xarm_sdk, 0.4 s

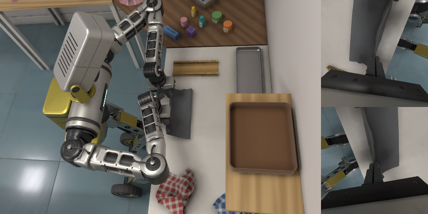R 315 7 61, 21 0 -98, 98 0 21, 2. L 319 147 60, 21 0 -98, -98 0 -21, 2. Base. Camera 549 -502 1222, -20 44 -88, 98 10 -17
right.set_servo_cartesian([315.5, 7.3, 60.7, 168.1, 0.1, 89.8])
right.set_gripper_position(13)
left.set_servo_cartesian([319.0, 147.0, 60.0, -167.9, -0.1, -89.9])
left.set_gripper_position(12)
base.move(0.0, 0.0, 0.0)

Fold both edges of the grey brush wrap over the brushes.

right.set_servo_cartesian([302.7, 6.8, 39.5, 167.0, 0.3, 89.8])
right.set_gripper_position(18)
left.set_servo_cartesian([306.4, 146.5, 38.8, -166.7, -0.3, -89.9])
left.set_gripper_position(0)
